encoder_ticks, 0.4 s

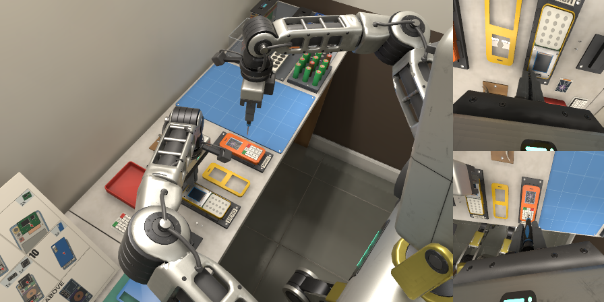R joints 117 36 -107 89 -69 90 17, 480 -179 167, 0 0 -100, 53 -85 0, 16. L joints 101 4 -112 65 110 -77 67, 513 -2 40, 0 0 -100, -18 98 0, 4. Torso joints 304. Base. Camera 160 307 759, 38 -48 -79, -76 -65 3
3378,2463,832,3055,1267,3076,2244,16,3203,2093,779,2792,3294,1177,2815,4,304,0,0,2048

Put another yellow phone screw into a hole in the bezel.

3378,2463,833,3055,1267,3076,2244,0,3203,2087,773,2788,3290,1174,2824,6,304,0,0,2048
